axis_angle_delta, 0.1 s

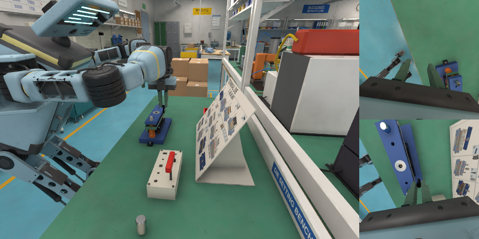R 544 -137 165, 0 1 -100, 97 -25 0, 12. L 463 182 167, 0 -1 -100, 71 -71 1, 45. Base. Camera 506 -919 449, 13 90 -42, 99 -14 0

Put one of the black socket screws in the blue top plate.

right position: -0.6 5.1 0.4; rotation: 0.93 -0.32 0.19 0.2; gripper: 0.0
left position: 0.0 0.0 -0.1; rotation: -0.25 0.96 -0.08 0.1
